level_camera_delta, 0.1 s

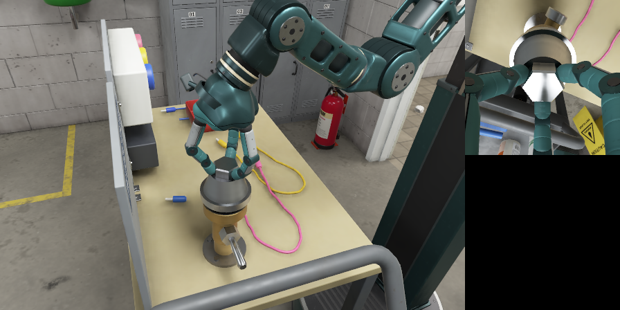R -3 359 452, 0 100 0, 96 0 26, 33, tips 0 -25 152, 22 13 152, -22 13 152. Camera 583, 2 60 80, 100 -3 0

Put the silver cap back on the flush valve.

R501502501501500501485t500517492i477486488m523487487
